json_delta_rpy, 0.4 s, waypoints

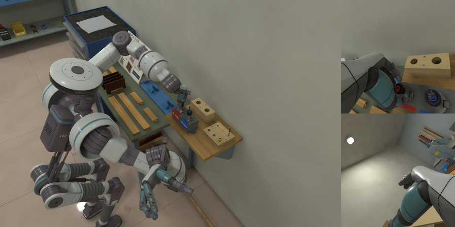R 109 -775 450, 2 -99 16, -97 2 23, 119, tips 21 -14 152, 30 130 154, 6 130 154. L 669 -178 138, -1 -1 -100, -85 -53 1, 36, tips 22 -31 153, 33 -87 154, 8 -87 154. Camera -142 -1094 1217, 45 57 -69, 78 -63 -1

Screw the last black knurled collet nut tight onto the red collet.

{"right": {"position": {"x": 0.0, "y": 0.2, "z": 0.1}, "rotation": {"roll": -0.1, "pitch": 0.0, "yaw": 0.0}, "thumb": {"thumb_x": -0.1, "thumb_y": 0.2, "thumb_z": 0.0}, "index": {"index_x": 0.0, "index_y": -0.2, "index_z": 0.1}, "middle": {"middle_x": -0.1, "middle_y": -0.1, "middle_z": 0.1}}, "left": {"position": {"x": -0.6, "y": -0.8, "z": 0.6}, "rotation": {"roll": 0.6, "pitch": 0.0, "yaw": 51.8}, "grip": 0.25, "thumb": {"thumb_x": 0.0, "thumb_y": 1.0, "thumb_z": 0.0}, "index": {"index_x": 0.1, "index_y": 8.3, "index_z": 0.4}, "middle": {"middle_x": 1.2, "middle_y": 8.0, "middle_z": 0.6}}}
